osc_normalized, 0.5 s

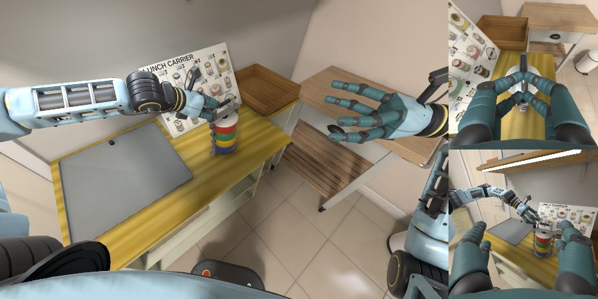R 440 -155 354, 12 99 -7, 99 -13 -3, 112, tips 19 -66 131, 19 66 131, -19 66 131, -19 -66 131. L 549 139 232, 66 -46 -59, -57 -82 0, 0, tips 19 7 130, 19 -7 129, -19 -7 129, -19 7 129. Base. Camera 128 15 566, 61 12 -78, 20 -98 0

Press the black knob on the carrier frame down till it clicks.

[0.000, 0.000, 0.000, 0.000, 0.000, 0.000, -1.00, 0.000, 0.000, 0.000, 0.000, 0.000, 0.000, 0.000, 0.000, 0.000, 0.000, 0.000, 0.000, -0.005, -0.003, -0.092, 0.000, 0.000, 0.000, 0.94, 0.000, 0.011, 0.003, 0.000, -0.012, 0.008, 0.000, -0.012, 0.008, 0.000, 0.015, 0.008, 0.000, 0.000, 0.000]
